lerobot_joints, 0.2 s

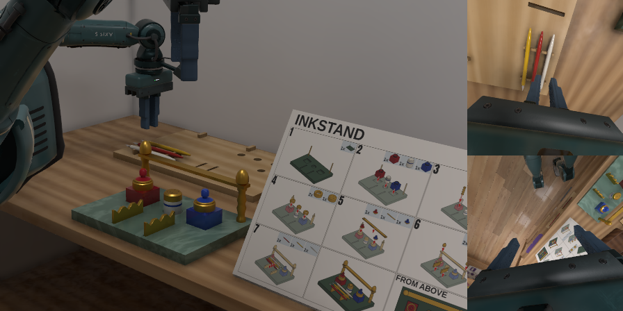R joints 147 33 -105 102 -40 99 -114, 332 -117 401, 0 0 -100, 0 100 0, 110. L joints 64 93 -68 80 -88 86 -62, 340 627 102, 0 0 -100, -76 -65 0, 18. Torso joints 370. Base. Camera 213 -1132 613, 17 93 -32, 98 -17 3
{"right_j1.pos": 147.2, "right_j2.pos": 32.9, "right_j3.pos": -105.2, "right_j4.pos": 101.7, "right_j5.pos": -40.4, "right_j6.pos": 98.6, "right_j7.pos": -113.9, "right_grip.pos": 100, "left_j1.pos": 63.6, "left_j2.pos": 93.4, "left_j3.pos": -68.2, "left_j4.pos": 80.1, "left_j5.pos": -87.8, "left_j6.pos": 85.8, "left_j7.pos": -62.3, "left_grip.pos": 16, "t1.pos": 369.6, "forward.pos": 0.0, "left.pos": 0.0, "turn_left.pos": 0.0}

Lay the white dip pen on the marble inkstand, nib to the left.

{"right_j1.pos": 147.2, "right_j2.pos": 32.9, "right_j3.pos": -105.2, "right_j4.pos": 101.7, "right_j5.pos": -40.4, "right_j6.pos": 98.6, "right_j7.pos": -113.9, "right_grip.pos": 100, "left_j1.pos": 60.6, "left_j2.pos": 92.8, "left_j3.pos": -70.9, "left_j4.pos": 79.7, "left_j5.pos": -87.0, "left_j6.pos": 79.9, "left_j7.pos": -62.2, "left_grip.pos": 16, "t1.pos": 369.7, "forward.pos": 0.0, "left.pos": 0.0, "turn_left.pos": 0.0}
